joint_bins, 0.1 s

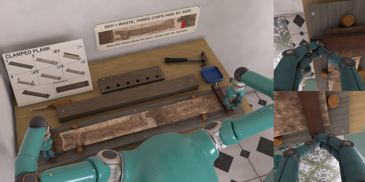R joints 78 140 -60 128 118 -68 112, 314 -465 66, 0 0 -100, -17 -99 0, 0, tips 0 -7 143, 12 4 144, -12 11 147. L joints 95 136 -70 127 -68 76 8, 317 465 64, 0 0 -100, 99 -15 0, 0, tips 0 6 143, 12 -12 147, -12 -6 146. Torso joints 332. Base. Camera -489 307 1376, 61 -20 -77, -30 -95 0

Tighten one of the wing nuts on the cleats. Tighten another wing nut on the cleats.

128 128 128 128 128 128 128 6 128 126 128 128 129 128 128 130 127 128 128 129 128 128 128 128 5 128 129 128 128 128 128 128 127 128 128 128 128 128
